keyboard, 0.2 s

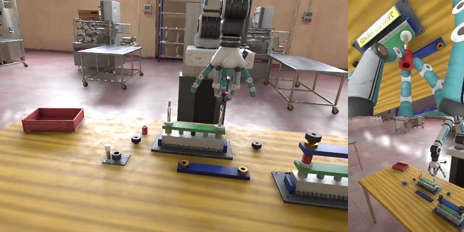R 166 209 727, 0 100 0, -13 0 -99, 18, tips 0 -17 146, 96 -31 142, 10 14 146, -10 13 147, -97 -31 141. Camera 411, 2 37 93, 100 -4 0

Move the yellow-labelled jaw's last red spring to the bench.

> d5 r13 s1 q1 x15 index -3 1 2 little 2 1 2
